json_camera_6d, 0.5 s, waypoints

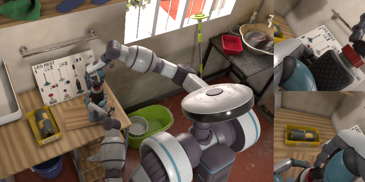R -247 -50 1628, 0 74 68, -100 0 0, 28, tips 22 29 153, 32 77 155, 6 77 154. L -256 31 1733, 2 -65 76, 100 7 3, 73, tips 29 -9 153, 31 -101 155, 7 -103 155. Base. Camera 2348, 8 -64 -76
{"right": {"position": [-0.247, -0.050, 1.628], "rotation": [-0.002, 0.677, -0.736, -1.000, 0.000, 0.002], "gripper": 0.028, "thumb": [0.022, 0.029, 0.153], "index": [0.032, 0.077, 0.155], "middle": [0.006, 0.077, 0.154]}, "left": {"position": [-0.256, 0.031, 1.733], "rotation": [0.072, -0.761, -0.645, 0.997, 0.068, 0.032], "gripper": 0.073, "thumb": [0.029, -0.009, 0.153], "index": [0.031, -0.101, 0.155], "middle": [0.007, -0.103, 0.155]}, "base": [0.000, 0.000, 0.000]}

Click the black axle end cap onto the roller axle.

{"right": {"position": [-0.236, -0.075, 1.605], "rotation": [-0.009, 0.684, -0.730, -0.998, -0.047, -0.032], "gripper": 0.045, "thumb": [0.021, 0.022, 0.153], "index": [0.030, 0.092, 0.155], "middle": [0.006, 0.090, 0.154]}, "left": {"position": [-0.255, 0.048, 1.709], "rotation": [0.069, -0.762, -0.643, 0.997, 0.066, 0.029], "gripper": 0.093, "thumb": [0.023, 0.001, 0.153], "index": [0.030, -0.115, 0.155], "middle": [0.006, -0.116, 0.154]}, "base": [0.000, 0.000, 0.000]}
